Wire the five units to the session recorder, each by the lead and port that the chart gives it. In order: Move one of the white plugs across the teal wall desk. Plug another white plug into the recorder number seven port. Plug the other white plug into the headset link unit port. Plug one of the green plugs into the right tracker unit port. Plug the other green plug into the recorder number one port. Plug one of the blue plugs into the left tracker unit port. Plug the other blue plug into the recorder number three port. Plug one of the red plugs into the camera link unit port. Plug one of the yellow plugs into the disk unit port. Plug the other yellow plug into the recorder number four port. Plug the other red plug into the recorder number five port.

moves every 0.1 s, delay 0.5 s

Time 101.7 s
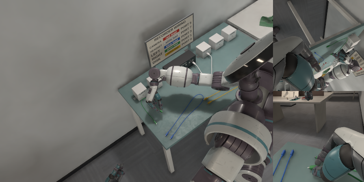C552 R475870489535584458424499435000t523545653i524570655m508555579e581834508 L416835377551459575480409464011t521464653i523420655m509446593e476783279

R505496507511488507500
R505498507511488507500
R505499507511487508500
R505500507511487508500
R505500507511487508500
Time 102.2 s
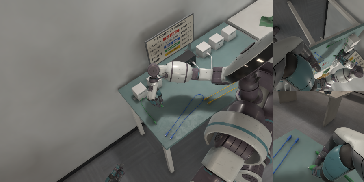C552 R477865495529595485441505419000t523545653i524570655m508555580e582829515 L416835377551459575480409464011t521464653i523420655m509446593e476783279

R505500507511488508500
R505500507511488507500
R506501508511488507500
R506501508511487508500
R506501508511487508500
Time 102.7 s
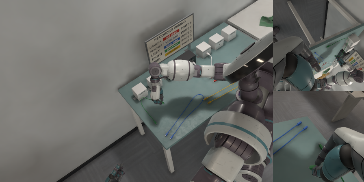C552 R479864500515598511461516410000t523545653i524570655m508555580e586826520 L416835377551459575480409464011t521464653i523420655m509446593e476783279

R506501507511488508500
R505501508511488508500
R506501508511487508500
R506501508511487508500
R506502507511488508500
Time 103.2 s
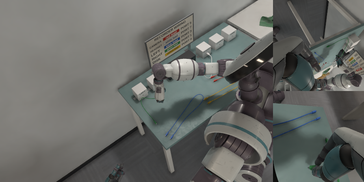C552 R481864505496594533479531407000t523545653i524570655m508555580e593823525 L416835377551459575480409464011t521464653i523420655m509446593e476783279

R506502508511488508500
R506502508511487508500
R506502509511487508500
R506502508511487508500
R506502508511488508500t501507498i501492497
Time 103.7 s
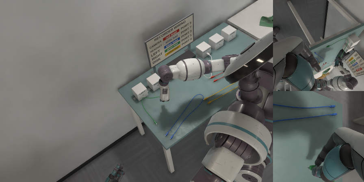C552 R483864510473583548495549413000t523545653i524570655m508555580e602820530 L416835377551459575480409464011t521464653i523420655m509446593e476783279

R505501509511488508500
R505502509511487508500
R505503510511487508500
R506505512511487508500
R505507515511487509500t501509497i501491497m500500499
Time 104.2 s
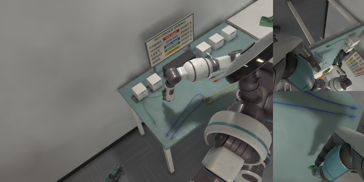C552 R485864515450567555506566425000t523545653i524570655m508555580e613816535 L416835377551459575480409464011t521464653i523420655m509446593e476783279

R504509518511487509500t501510497i502489497
R503512522511488508500t501511497i502488496
R502514523511488508500t501513496i502486495
R502512522510489508500t501514496i502485495
R502510518508490506500
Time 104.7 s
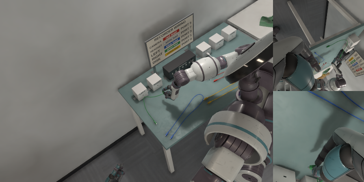C552 R487865520429547552511581442000t523545654i524570655m508555580e625811538 L416835377551459575480409464011t521464653i523420655m509446593e476783279

R502508513506493504500
R500505509504496503500t501512496i502488495
Rt501508498i501492497
Rt500506498i501493498
hold
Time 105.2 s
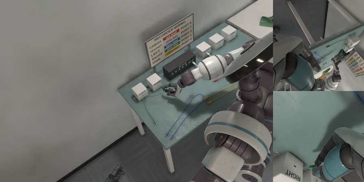C552 R487870530412525541509592463000t524545653i524569655m508555579e636805541 L416835377551459576480409464011t521464653i523420655m509446593e476783279

Rm500500501
hold
R498502502
R496504503
R493507505499500501500
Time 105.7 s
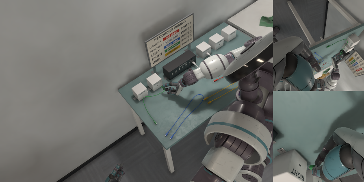C552 R488872534409519536507595469000t524545654i524570655m508555579e638803541 L416835377551459575480409464011t521464653i523420655m509446593e476783279

R491510507498501501500
R490510508
R491509508499501500500
R493506507
R495503505
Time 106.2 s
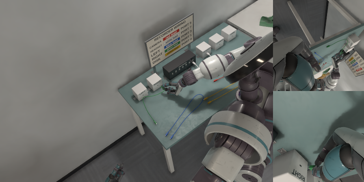C552 R487873535409519536507595469000t523545653i524570655m508555580e638803541 L416835377551459575480409464011t521464653i523420655m509446593e476783279

R497501503
R499501502
hold
hold
hold
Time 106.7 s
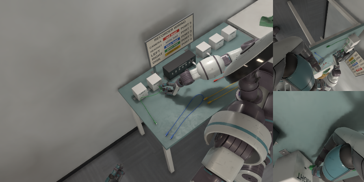C552 R482877539409519537506594467000t523545653i524570655m508555580e633806541 L416835377551459575480409464011t521464653i523420655m509446593e476783279

R499501501
R498502502499500501500
hold
R499501501
R499501501
R498501501
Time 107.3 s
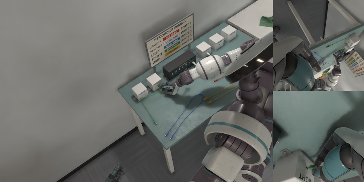C552 R481878540409519537506594467000t523545653i524570655m508555580e632806541 L416835377551459575480409464011t521464653i523420655m509446593e476783279

R498501501
R498501501
R498501501
R498501501t501507498i501492497
Rt501509498i501491497
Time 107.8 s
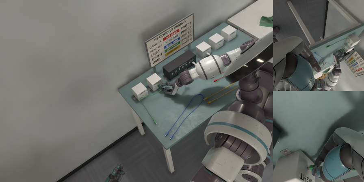C552 R480878541409518537505594466000t523545653i524570655m508555580e632806541 L416835377551459575480409464011t521464653i523420655m509446593e476783279

R498501502t501510497i502489496m500500499
Rt501512497i502488496
R499500502t502513496i502487495
Rt502514496i502485495
hold
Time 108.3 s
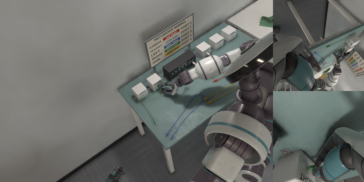C552 R480879541409518537505594466000t523545653i524569655m508555580e631806541 L416835377551459575480409464011t521464653i523420655m509446593e476783279

hold
R498500502
hold
R497500503
hold
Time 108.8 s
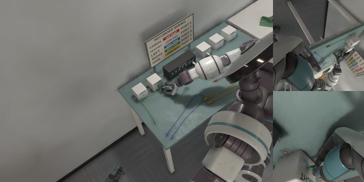C552 R480879541409518537505594466000t523545653i524569655m508555579e631806541 L416835377551459575480409464011t521464653i523420655m509446593e476783279

hold
hold
hold
R497501504501500499500t504517494i503482492
Rt504518494i503481492
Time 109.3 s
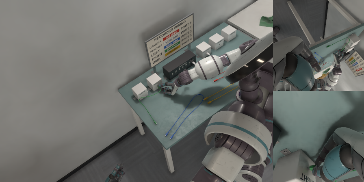C552 R480879541409518537505594466000t522546653i524569655m508555579e631806541 L416835377551459575480409464011t521464653i523420655m509446593e476783279

R497501505499500501500
R498502506498500503500
R499502507497500505500
R499501507496500505500
R499501506497500504500
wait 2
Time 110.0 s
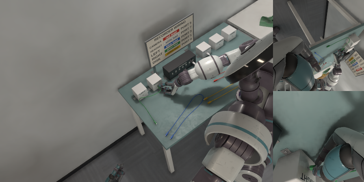C552 R479879541409518537505594466000t522546653i524569655m508555579e631806541 L416835377551459575480409464011t521464653i523420655m509446593e476783279

hold
R497500505501501499500
R497500506t506517494
R497500506498500501500
R498500507495500504500
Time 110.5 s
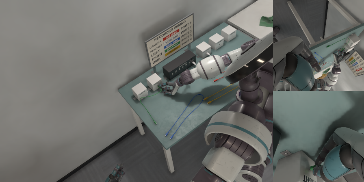C552 R480879542408514536499592462000t522546653i524570655m508555579e633806541 L416835377551459575480409464011t521464653i523420655m509446593e476783279

R498500508492501505500
R498500508491501505500
R498499507494501503500
R498500506499500501500t508517495
R497502504506500497500e497507496
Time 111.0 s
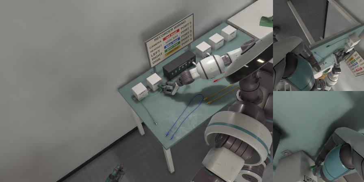C552 R480879542408514536499592461000t522547653i524570655m508555579e633805541 L416835377551459575480409464011t521464653i523420655m509446593e476783279

R496502503511500493500e494512493
R495501502509500494500
hold
hold
hold
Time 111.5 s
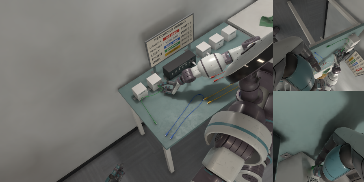C552 R481879543407512535493588452000t521546653i524570655m508555579e635803542 L416835377551459575480409464011t521464653i523420655m509446593e476783279

R498500500
R500500497
R501500495
R503499493
R504499493
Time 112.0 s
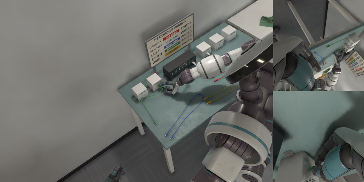C552 R481879543408514536500593462000t522546653i524569655m508555579e634806541 L416835377551459575480409464011t521464653i523420655m509446593e476783279

R504499495
Rt501512496i502487495
Rt499508497i501492497m500501499
hold
hold
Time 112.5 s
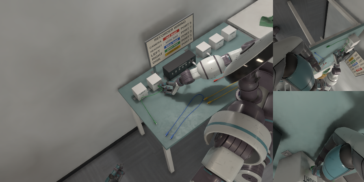C552 R481879542408514536500593462000t525546654i524569655m508555579e634806540 L415835377551459575480409464011t521464653i523420655m509446593e476783279

hold
R500499499502502499500
R499499497503504497500
R498499495505506494500t500509498i502490497m500500501
R498498495508509492500
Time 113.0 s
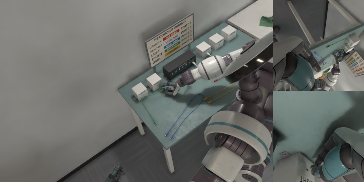C552 R482879540408515536500593462000t525545653i524570655m508556578e635806540 L416835377551459575480409464011t521464653i523420655m509446593e476783279

R497498494508510492500
R497498496507510492500t500511496i501488496
R497498499506507494500t501513496i502486495
R496500501503504497500t501515495i503484494
R497501503501502499500t501513496i502486495
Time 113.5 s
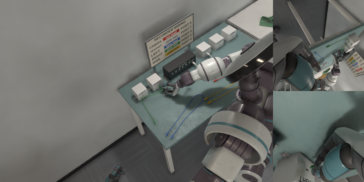C552 R482879540410517541502594466000t525545653i524570655m508556578e634810538 L416835377551459575480409464011t521464653i523420655m509446593e476783279

R498500502t500508498i501491497m500500499
R499500501500501500500
hold
hold
hold
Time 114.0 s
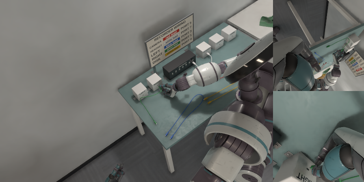C552 R481878539419521555510597476000t524545653i525569655m508556579e627817533 L416835377551459575480409464011t521464653i523420655m509446593e476783279

R499501502
R498501503
R498501503
hold
R499501501
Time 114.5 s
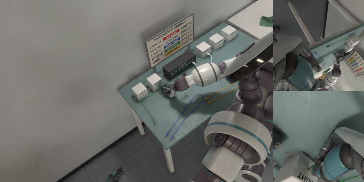C552 R480878540420521556510597476000t524545654i524569655m509556578e626817533 L416835377551459575480409464011t521464653i523420655m509446593e476783279

R498501501
hold
R497501501t502511497i502489497m500500501
Rt502513496i502487496
R497501501t502514496i503485495
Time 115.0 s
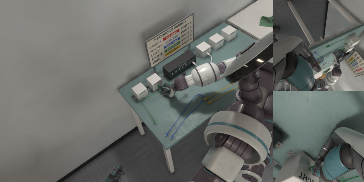C552 R480878541420521556509597476000t524545654i524569655m509556578e625817533 L416835377551459575480409464011t521464653i523420655m509446593e476783279

R497501502t502516495i503484494
R497501503t502518494i503482493
R498501503i502481492
Ri503481492
Rt503518494
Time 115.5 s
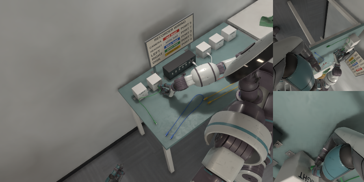C552 R479879541420521556509597476000t524545654i524569655m509556579e624818533 L416835377551459575480409464011t521464653i523420655m509446593e476783279

hold
hold
R498502504
hold
R498502505500500501500
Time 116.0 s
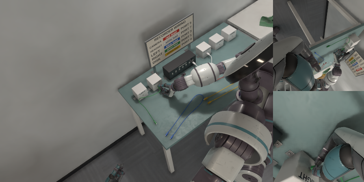C552 R479879541420521556509597476000t523546653i525569655m509556579e624818532 L416835377551459575480409464011t521464653i523420655m509446593e476783279

R498502506498500503500
R499502507497500505500
R499501507496500506500e509501498
hold
R498501506t505518494
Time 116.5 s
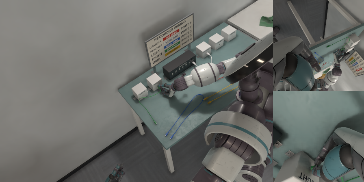C552 R479879541420521556509597476000t523546653i526569655m509556579e624818532 L416835377551459575480409464011t521464653i523420655m509446593e476783279

hold
hold
hold
R498500505501500499500
R498500505501500498500
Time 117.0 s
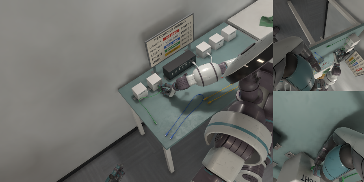C552 R479879542418518555502596472000t522546653i526569655m509556579e628818532 L416835377551459575480409464011t521464653i523420655m509446593e476783279

R498500505500501500500
R498500506497501504500
R499500506495500507500t506518494
R500500507495500508500
hold
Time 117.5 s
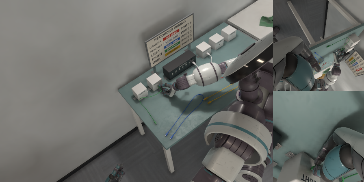C552 R479879542418518554503596473000t522546653i526569655m509556579e628818532 L416835377551459575480409464011t521464653i523420655m509446593e476783279

hold
R498500504504500495500
R497500503507500490500
R496500503505501492500
R497501503502501496500
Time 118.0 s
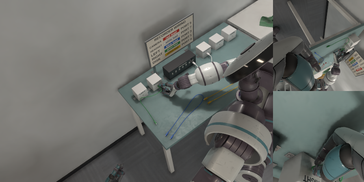C552 R480879543417514554495594467000t522546653i526569655m509556579e631817532 L416835377551459575480409464011t521464653i523420655m509446593e476783279

R498501504
Rt507518494
hold
hold
hold
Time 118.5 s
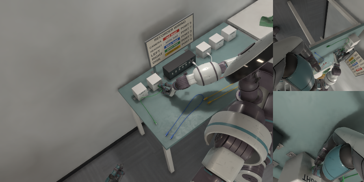C552 R480879543418519555504596473000t523546653i526569655m509556579e628817533 L416835377551459575480409464011t521464653i523420655m509446593e476783279

R499501501
R501501498
R503500495
R505499494
R505499494
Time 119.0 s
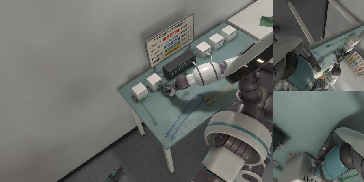C552 R480879543418519555505596474000t524546653i526569655m509556579e628817533 L416835377551459575480409464011t521464653i523420655m509446593e476783279

R503498495t503516495i502484494
Rt499510497i500490497m500500499
Rt498508497i500492497
hold
hold
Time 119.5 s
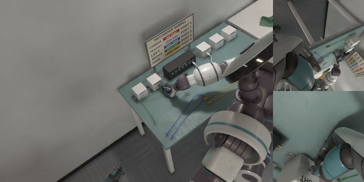C552 R481879541419519555505596473000t527545654i526569655m509556579e629817532 L416835377551459575480409464011t521464653i523420655m509446593e476783279

R500499499500500498500
R500498499499499496500
R499497498499498492500
R499496498499498489500t500510497i501491497
R498496498498498488500
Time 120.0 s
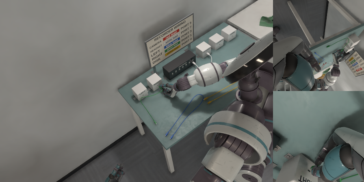C552 R482879540419519555505596473000t525545653i524569655m509556578e629817532 L416835377551459575480409464011t521464653i523420655m509446593e476783279

R498497499498498489500t501512497i502489497m500499501
R497498502499499493500t501514496i502487496
R497500503499499496500t501515495i502485494
R498500503t501513496i502487495
R499500503t500509497i501492497m500501499
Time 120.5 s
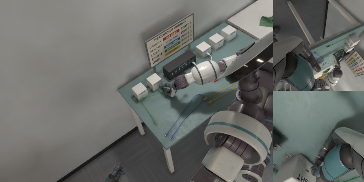C552 R481878539420530553518594472000t524545653i524569655m509556578e625815535 L416835377551459575480409464011t521464653i523420655m509446593e476783279

hold
hold
hold
R498500501503500496500
R496500502506500492500
